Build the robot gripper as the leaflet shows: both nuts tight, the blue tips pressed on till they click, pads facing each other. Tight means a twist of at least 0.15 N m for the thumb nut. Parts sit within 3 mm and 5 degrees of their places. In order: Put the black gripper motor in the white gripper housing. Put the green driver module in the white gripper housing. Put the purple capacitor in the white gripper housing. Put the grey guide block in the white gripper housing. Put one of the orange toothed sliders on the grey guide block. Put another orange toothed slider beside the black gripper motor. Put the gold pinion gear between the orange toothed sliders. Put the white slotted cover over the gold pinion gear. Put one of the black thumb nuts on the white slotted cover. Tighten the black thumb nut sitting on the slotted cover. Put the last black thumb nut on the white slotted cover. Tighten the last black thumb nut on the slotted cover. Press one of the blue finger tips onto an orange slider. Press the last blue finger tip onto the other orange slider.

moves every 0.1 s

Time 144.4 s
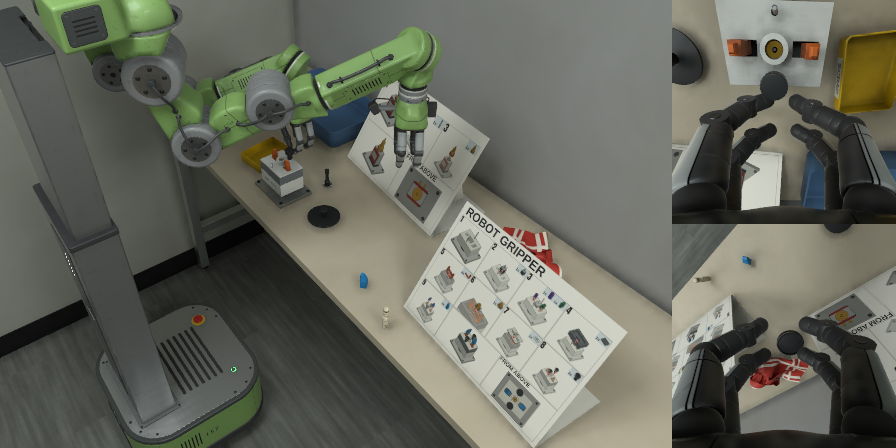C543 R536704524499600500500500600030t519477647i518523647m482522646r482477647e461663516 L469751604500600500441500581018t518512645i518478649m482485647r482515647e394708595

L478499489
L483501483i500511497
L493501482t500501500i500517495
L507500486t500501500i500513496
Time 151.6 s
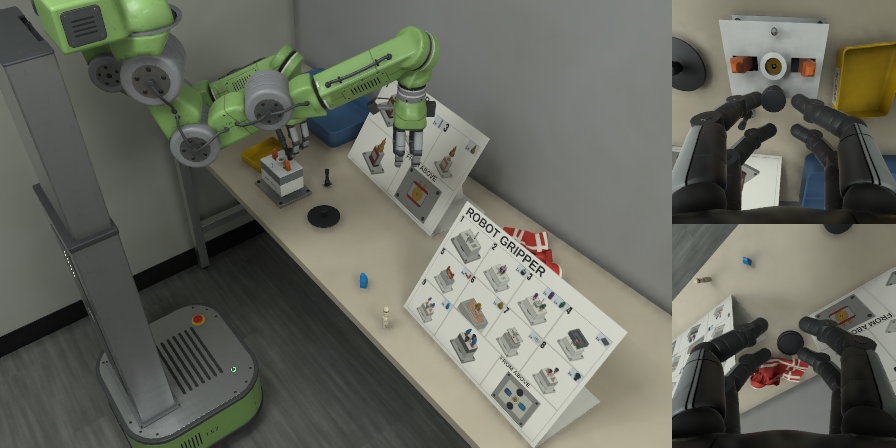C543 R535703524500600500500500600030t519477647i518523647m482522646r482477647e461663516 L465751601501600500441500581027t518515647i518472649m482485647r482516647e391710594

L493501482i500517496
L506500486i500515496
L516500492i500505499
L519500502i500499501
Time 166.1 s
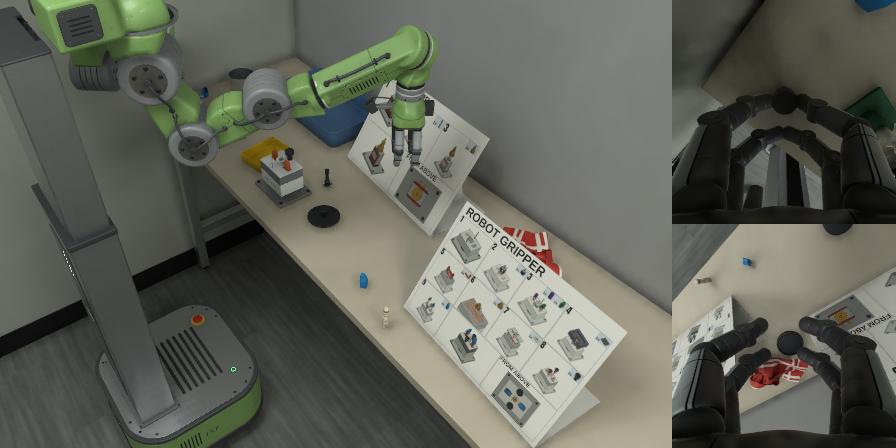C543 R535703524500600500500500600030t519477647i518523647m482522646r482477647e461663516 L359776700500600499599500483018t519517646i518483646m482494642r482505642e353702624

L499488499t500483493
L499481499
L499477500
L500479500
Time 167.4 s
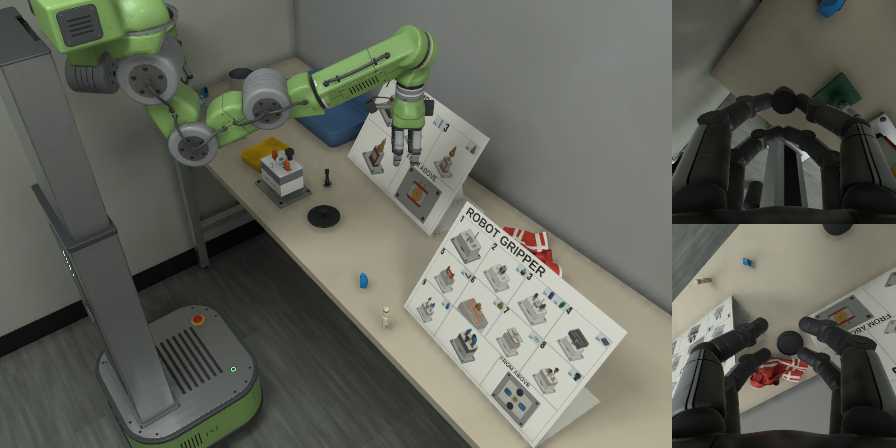C543 R535703524500600500500500600030t519477647i518523647m482522646r482477647e461663516 L366760698499600500598500482019t519517646i518482646m482494642r482505642e355697622

L542472485500501500500
L544471484499502499500
L545472484
L545472485499501499500
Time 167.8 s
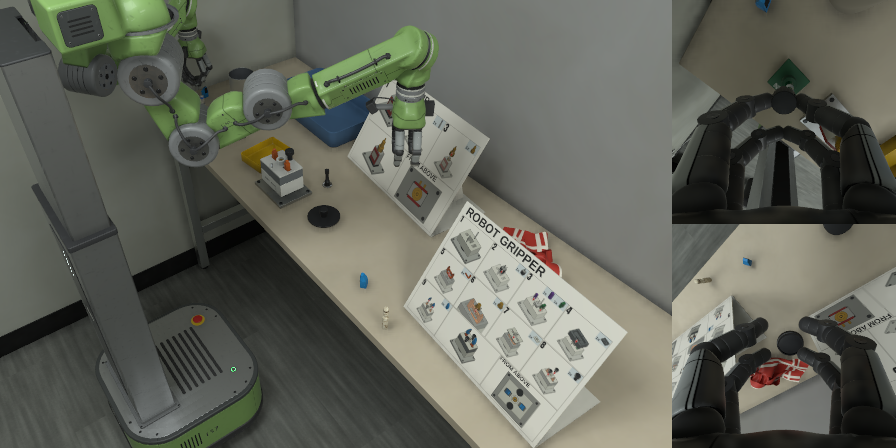C543 R535703524500600500500500600030t519477647i518523647m482522646r482477647e461663516 L385748691500600500598500480019t519517646i518482646m482494642r482505642e360693618

L544472485499502500500
L544471485
L544471485499501499500
L544471485500501499500
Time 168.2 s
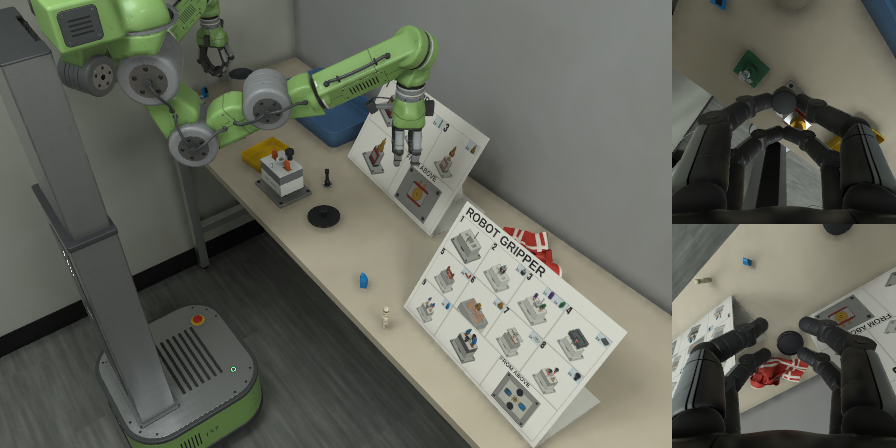C543 R535703524500600500500500600030t519477647i518523647m482522646r482477647e461663516 L402737685499600500598501478019t519517646i518482646m482494642r482505642e367688619

L543471485500502499500
L544471484499502499500
L544472482
L542475479499502500500
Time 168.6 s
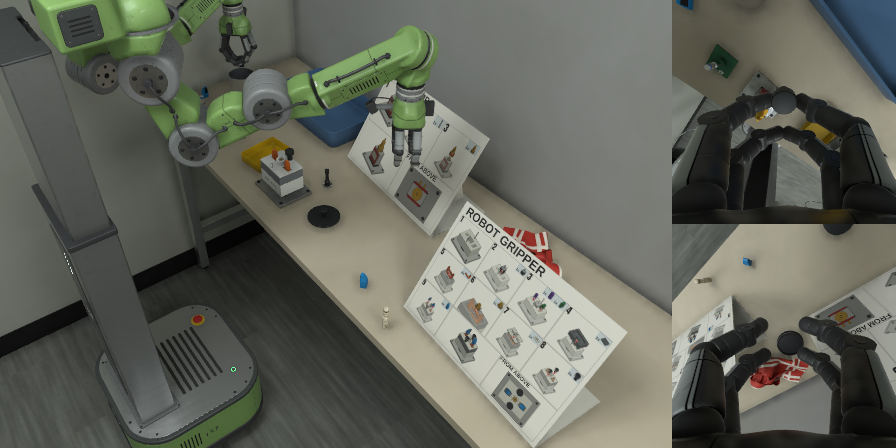C543 R535703524500600500500500600030t519477647i518523647m482522646r482477647e461663516 L425724677500600499597500476019t519517646i518482646m482494642r482505642e376680620

L538482470
L532491461500502499500
L522501454
L514509449500502499500
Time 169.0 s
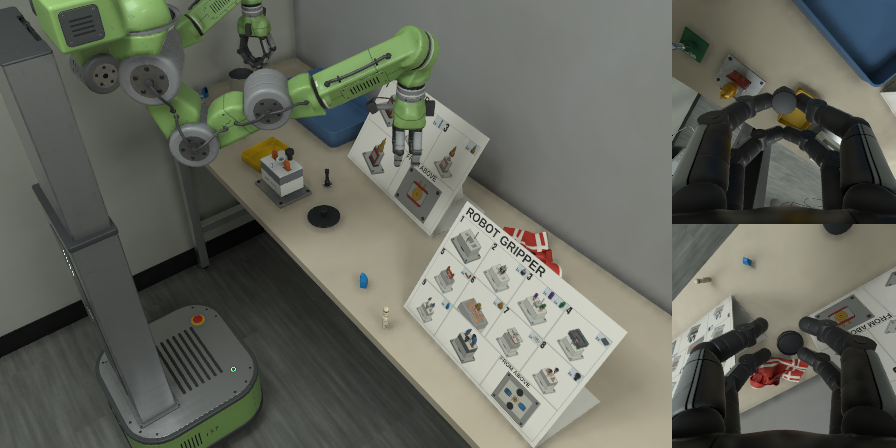C543 R535703524500600500500500600030t519477647i518523647m482522646r482477647e461663516 L439719661500600499596500473018t519517646i518482646m482494642r482505642e381679615

L509514448
L507516448499501500500
L506517448499501500500
L506518449499502500500
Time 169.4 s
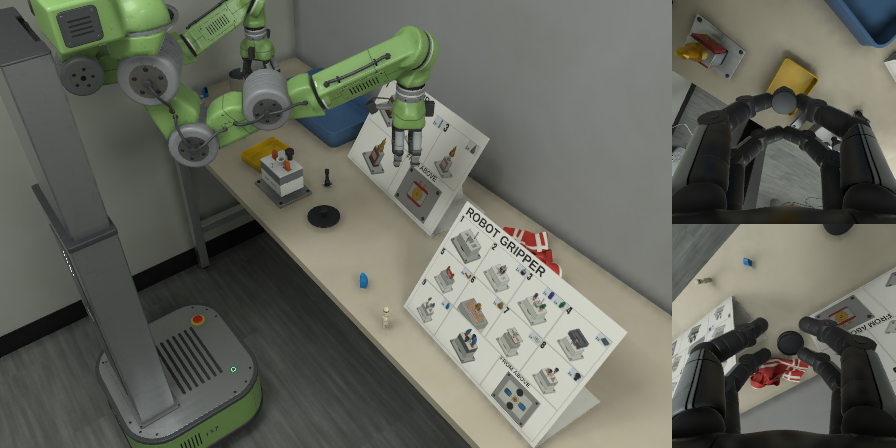C543 R535703524500600500500500600030t519477647i518523647m482522646r482477647e461663516 L443726637500600500596500471018t519517646i518482646m482494642r482505642e377686604

L506518449
L506517449499502500500
L506517449
L506517448499501499500
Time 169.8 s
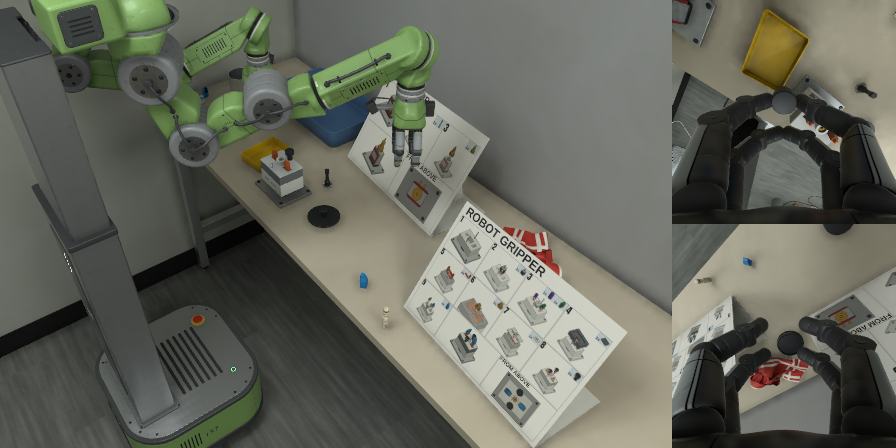C543 R535703524500600500500500600030t519477647i518523647m482522646r482477647e461663516 L445733618500600500595500469018t519517646i518482646m482494642r482505642e374692596

L506517448499502499500
L506516449
L507516451499501500500
L506516454498501500500
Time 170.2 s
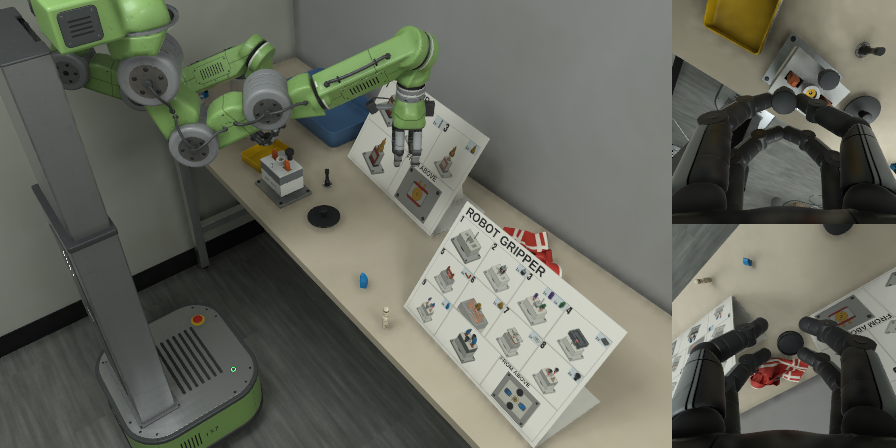C543 R535703524500600500500500600030t519477647i518523647m482522646r482477647e461663516 L448742592500600500594500467018t519517646i518482646m482494642r482505642e374698591

L504514467499501499500
L501512482499501499500
L500506493
L499501499
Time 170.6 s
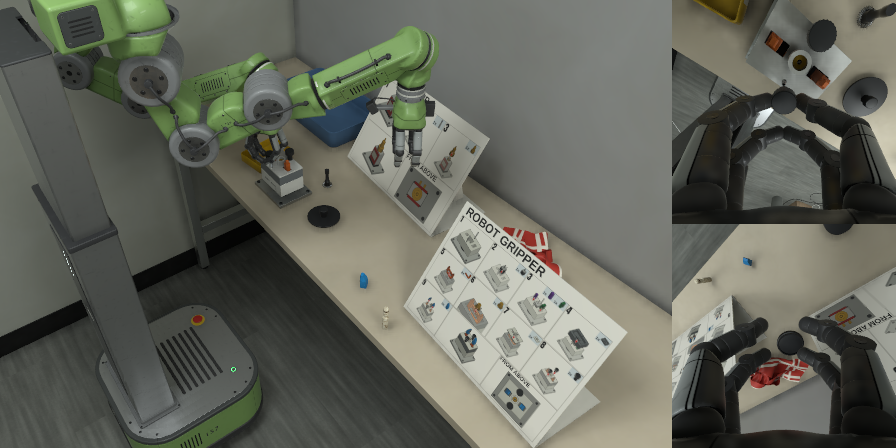C543 R535703524500600500500500600030t519477647i518523647m482522646r482477647e461663516 L450747582500600499594500466018t519517646i518482646m482494642r482505642e375702588

hold
hold
L499500500
hold
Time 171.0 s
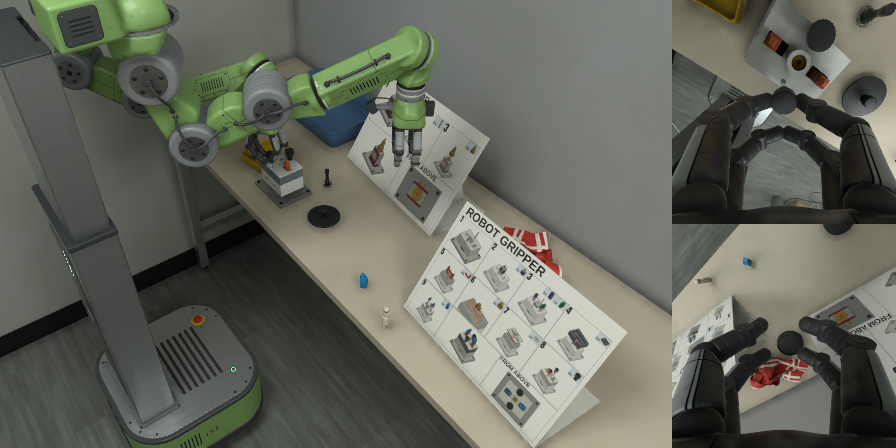C543 R535703524500600500500500600030t519477647i518523647m482522646r482477647e461663516 L450747582500600498594499466018t519517646i518482646m482494642r482505642e375702588

hold
L499500503
L499501506
L499501505
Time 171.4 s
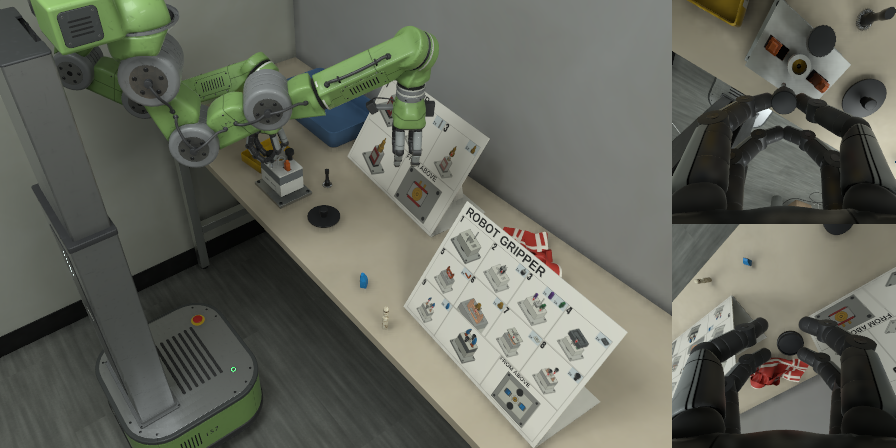C543 R535703524500600500500500600030t519477647i518523647m482522646r482477647e461663516 L450747583500600498594499466018t519517646i518482646m482494642r482505642e375702589

L499502502
L499503500
L499504500
L499505500
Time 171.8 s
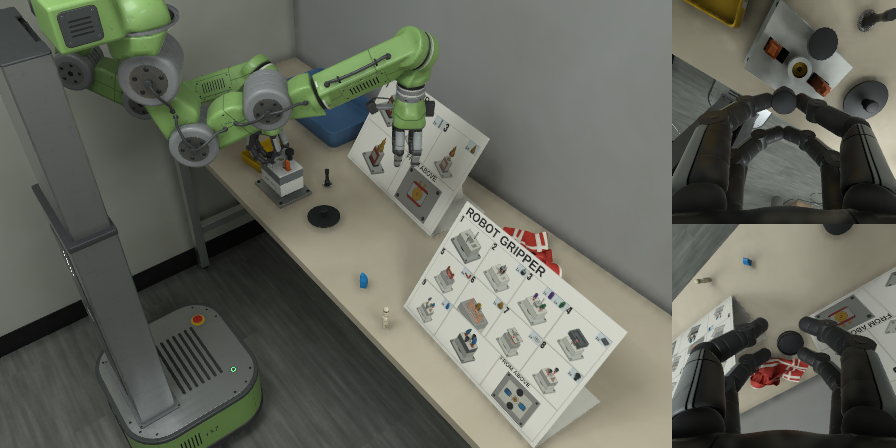C543 R535703524500600500500500600030t519477647i518523647m482522646r482477647e461663516 L450749584500600498594499466018t519517646i518482646m482494642r482505642e375703589

L498506500
L498506500
L498505501500501499500
L498502501500508499500
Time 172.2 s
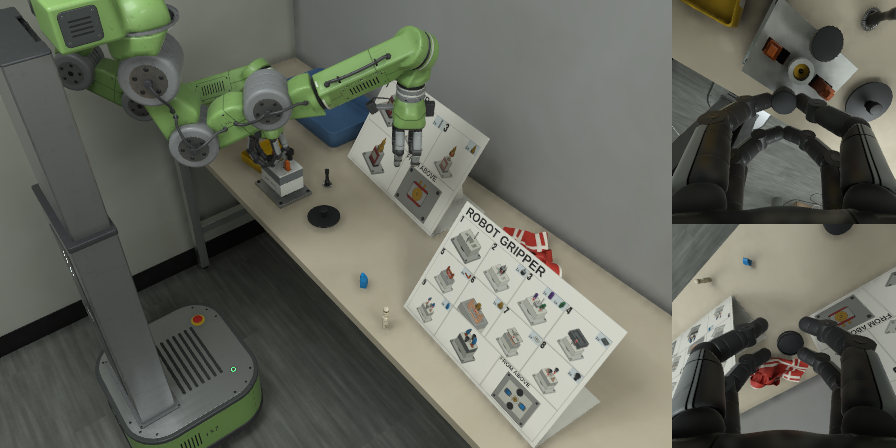C543 R535703524500600500500500600030t519477647i518523647m482522646r482477647e461663516 L450751584501600498593499464018t519517646i518482646m482494642r482505642e374704589

L497500501500516500500
L496500501500519500500
L496500502500519500500
L496500502500520500500
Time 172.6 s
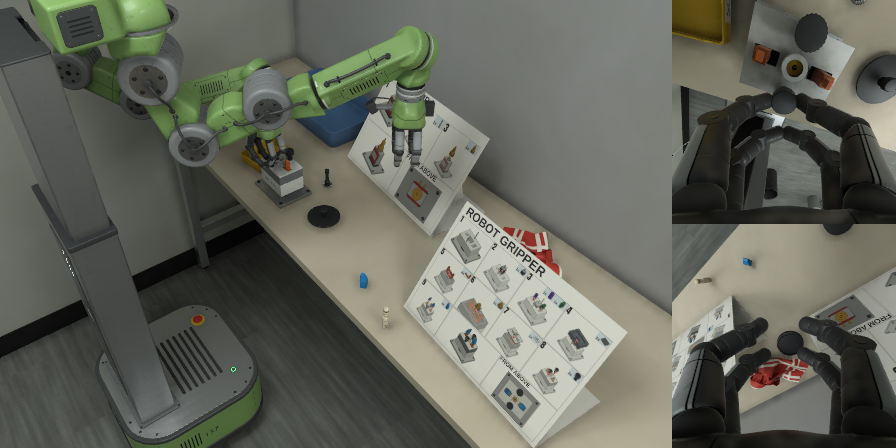C543 R535703524500600500500500600030t519477647i518523647m482522646r482477647e461663516 L449751584500600499579499439018t519517646i518482646m482494642r482505642e373703589

L497500502500520500500
L497500502500519500500
L497500502500518500500
L498500502500511500500
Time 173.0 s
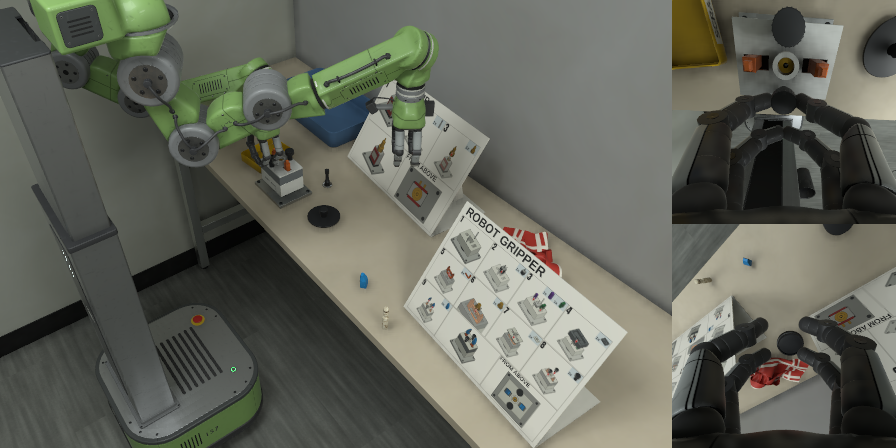C543 R535703524500600500500500600030t519477647i518523647m482522646r482477647e461663516 L448751585499600499560499420018t519517646i518482646m482494642r482505642e372702589

hold
L499500500
hold
Lt500488496i500518494m500508497r500492497
Lt500496499i500506498m500503499r500497499
Lt500501500i500499500m500499500r500501500
Lt500501500i500499500
Lt500502500i500499500m500498500r500502500
Lt500502500i500498500m500498500r500502500
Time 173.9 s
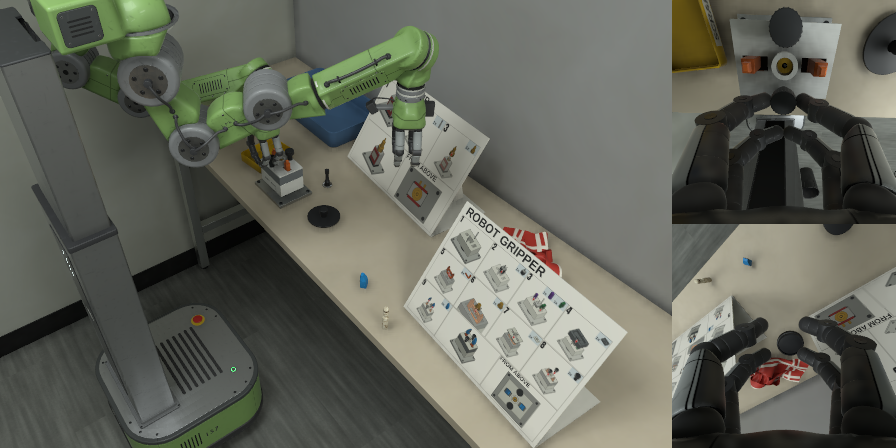C543 R535703524500600500500500600030t519477647i518523647m482522646r482477647e461663516 L448752585499600499559500419024t519519647i518479647m482492642r482508643e372701589

Lt500503500i500497500m500497500r500503500
Lt500501500
Lt500501500i500499500m500494502r500507502
Li500501500m500492503r500509503
Lm500491503r500509503
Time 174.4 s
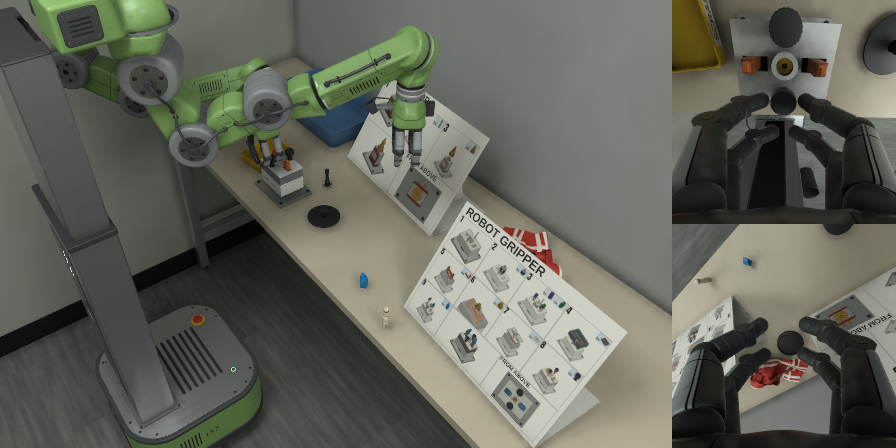C543 R535703524500600500500500600030t519477647i518523647m482522646r482477647e461663516 L448752585499600499559499419028t519521647i518477647m482487643r482513644e372701589

L495499498m500493502r500507502
L491499495501500499500t500498500i500503500m500498501r500502501
L489500493t500495499i500507498m500506499r500494499
L489500493t500498500i500502500m500500501r500499501
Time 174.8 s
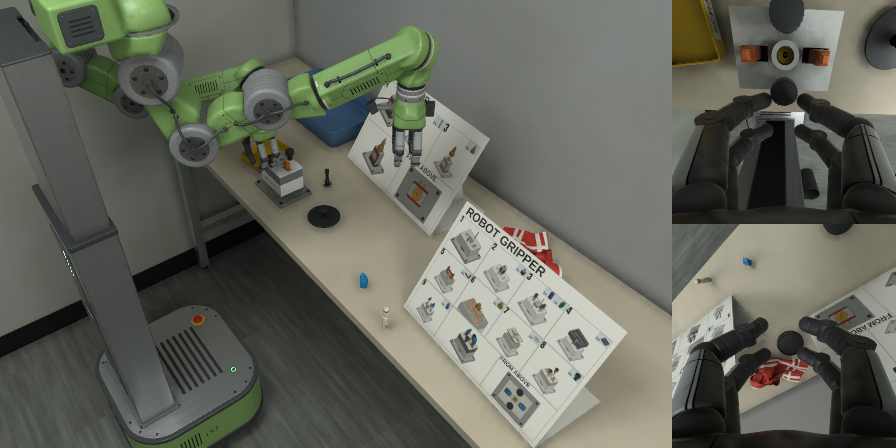C543 R535703524500600500500500600030t519477647i518523647m482522646r482477647e461663516 L446752583500600500559500419022t519519646i518481646m482482646r482518646e369702589

Lt500494498i500509497m500507498r500492498
L497500499t500501501i500498501m500498501r500503501
Lt500499501i500500501m500501501r500499501
Lt500499500i500501500m500502500r500498500
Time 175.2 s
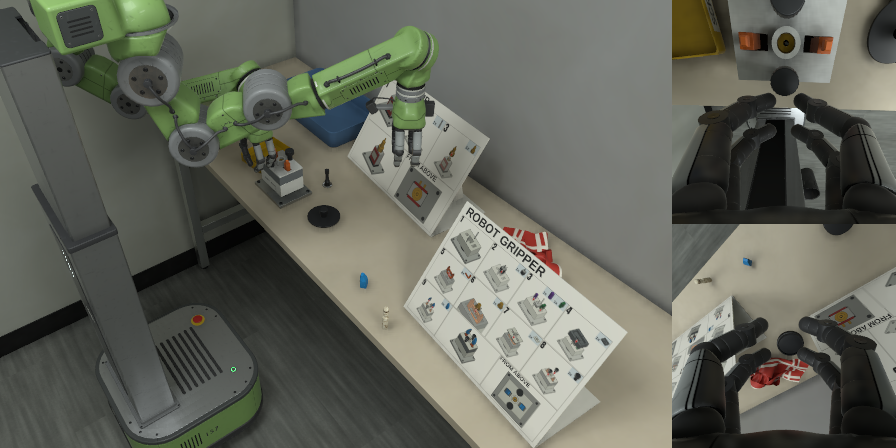C543 R535703524500600500500500600030t519477647i518523647m482522646r482477647e461663516 L444752582500600500559500419018t519517647i518483646m482483646r482517646e368702589

Lt500490496i500515495m500514495r500485494
Lt500497499i500503499m500503499r500496499
L500499500t500502502i500497502m500497502r500504502
L507499497m500493503
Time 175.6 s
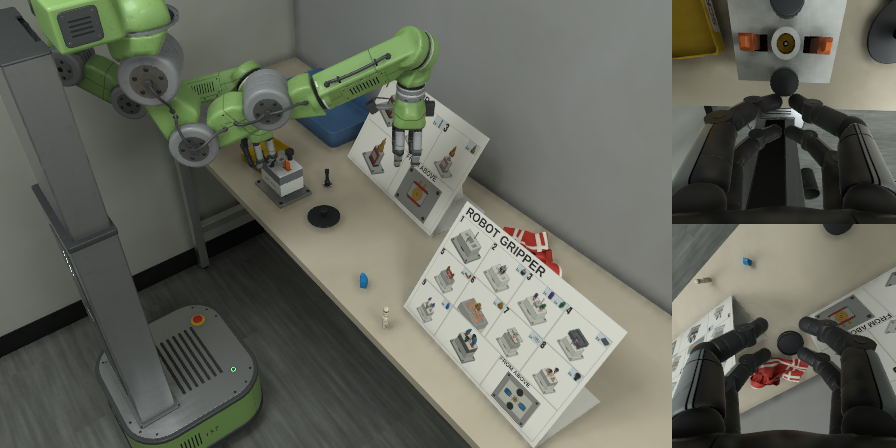C543 R535703524500600500500500600030t519477647i518523647m482522646r482477647e461663516 L444752582500600500559500419008t519513645i518489645m482489645r482510645e368702589

L514499495t500503501
L517499502
L518499511
L515500519i500511498
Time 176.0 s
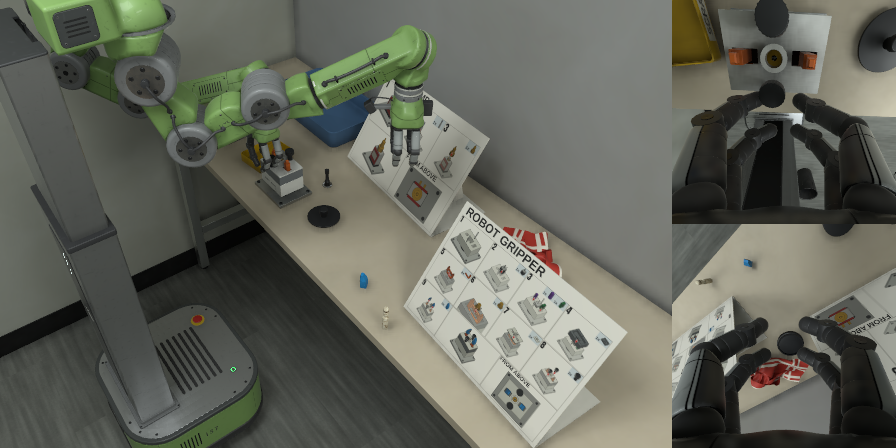C543 R534703523500600500500500600030t519477647i518523647m482522646r482477647e462663516 L449751583500600500560500420029t519516646i518471649m482485646r482515647e375701588

L506501520i500518496
L493501515i500516496
L482499508i500505498
L478498498i500498500
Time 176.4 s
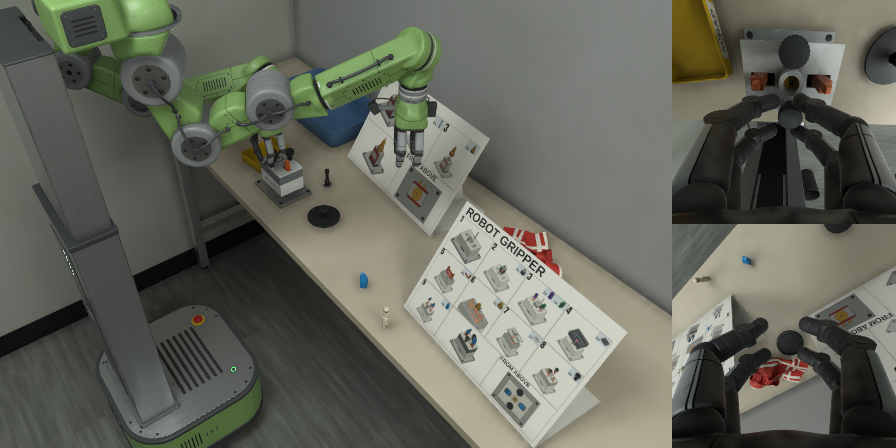C543 R536704524499600500500500600030t519477647i518523647m482522646r482477647e461663516 L449752589500600500559500419014t519518647i518489645m482485646r482515647e372701590

L478499490i500496501
L483501482t498491498
L492501482t498485496
L506500486t498488496
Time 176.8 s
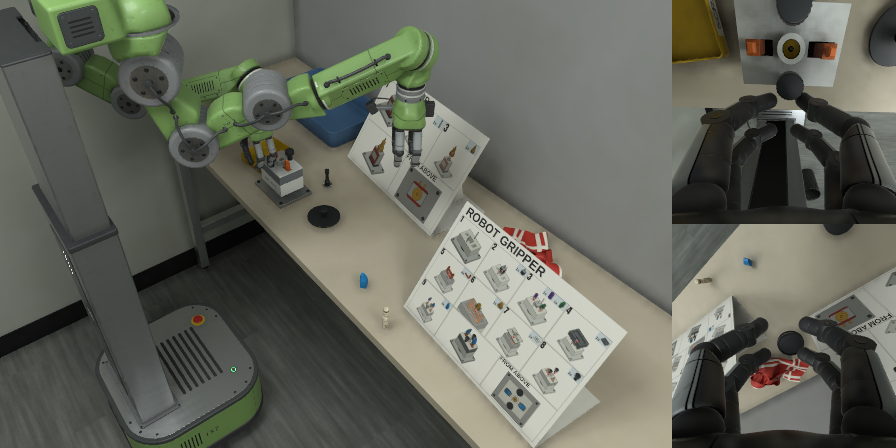C543 R535703523500600500500500600030t519477647i518523647m482522646r482477647e461663516 L444751583501600500559500419015t519516647i518485646m482485646r482515647e368702589

L516500492t499498499
L519500502t500502501
L519500511
L515500519t500502501i500511498
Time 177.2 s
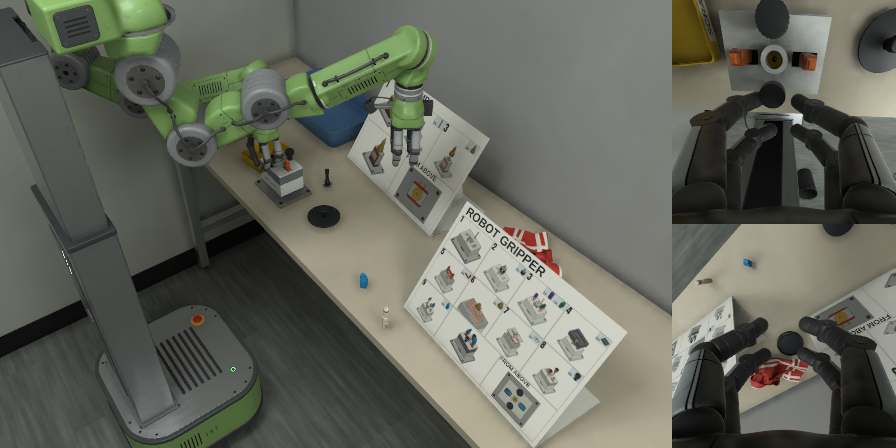C543 R534703524500600500500500600030t519477647i518523647m482522646r482477647e462663516 L450751583500600500560500420027t518514646i518471649m482485646r482515647e375701588

L505501519i500517497
L492500514i500515497
L481499508i500504499
L477498498i500499500
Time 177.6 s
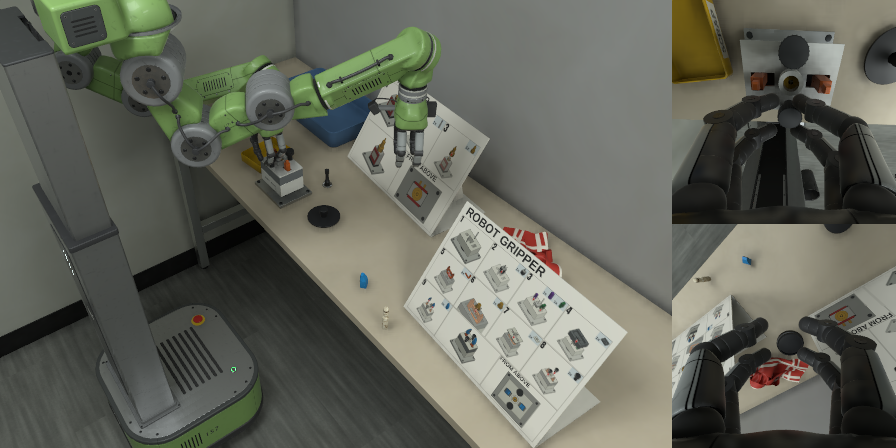C543 R536704524499600500500500600030t519477647i518523647m482522646r482477647e461663516 L450751589500600500559500419014t519518648i518488646m482485646r482515647e372702590

L478500490i500497501
L483502483t498490497i500497501
L493502482t498485496
L506500486t499488496i500499500
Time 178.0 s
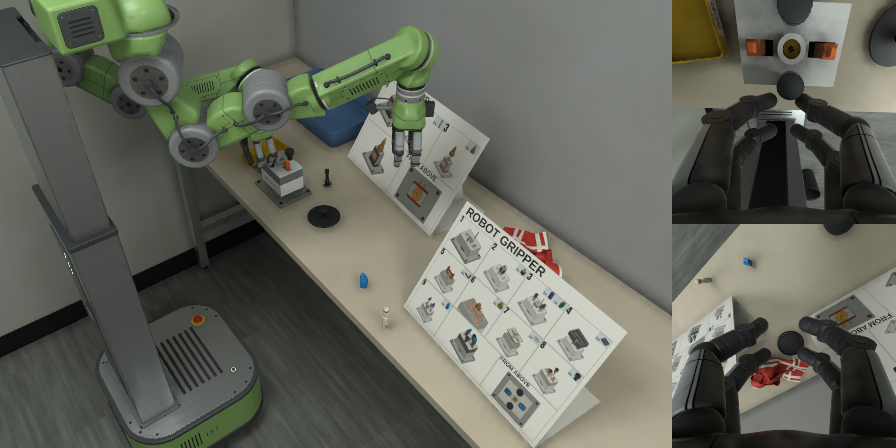C543 R535703523500600500500500600030t519477647i518523647m482522646r482477647e461663516 L444751583501600500559500419015t518516646i518485647m482485646r482515647e368702589

L516500493t500498499
L519500502t500502501
L519499511t501504502
L514500518i500512498
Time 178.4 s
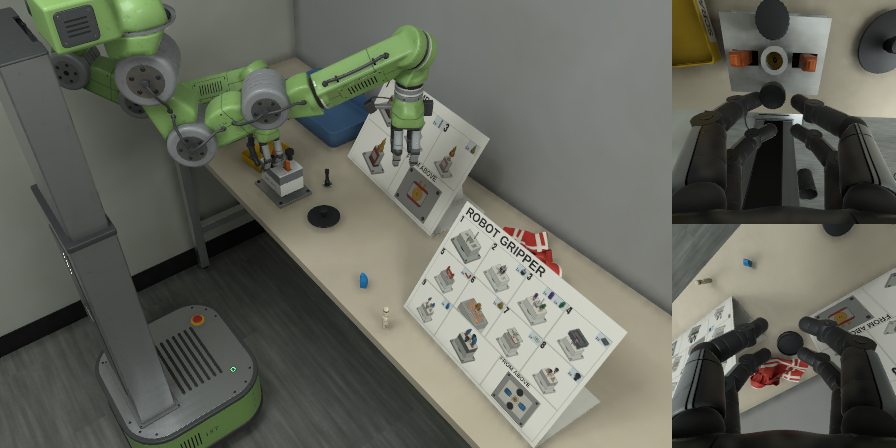C543 R534703524500600500500500600030t519477647i518523647m482522646r482477647e462663516 L450751583500600500560500420027t518514646i518471649m482485646r482515647e375701589

L504501518t500501500i500517496
L491500514i500515496
L482499508i500504499
L478498498i500498501
